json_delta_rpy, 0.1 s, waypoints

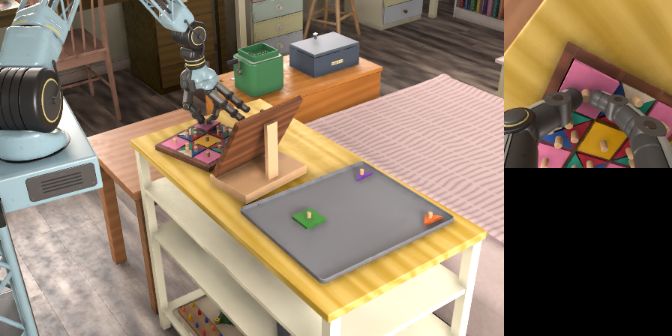R 610 437 52, 10 -4 -99, 76 -65 10, 6, tips 0 -18 176, 30 126 156, 0 11 179, -30 126 156. Base. Camera -34 -1352 983, 35 79 -51, 90 -43 -4

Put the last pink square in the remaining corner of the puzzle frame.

{"arm": {"position": {"x": -2.2, "y": 0.6, "z": -4.2}, "rotation": {"roll": 0.5, "pitch": 0.6, "yaw": 0.1}, "grip": 0.00, "thumb": {"thumb_x": 0.0, "thumb_y": 5.7, "thumb_z": -2.1}, "index": {"index_x": 0.0, "index_y": 1.8, "index_z": -1.9}, "middle": {"middle_x": 0.0, "middle_y": -11.7, "middle_z": -4.9}, "ring": {"ring_x": 0.0, "ring_y": 2.4, "ring_z": -2.7}}, "base": {"forward": 0.4, "left": 0.0, "turn_left": 0.0}}
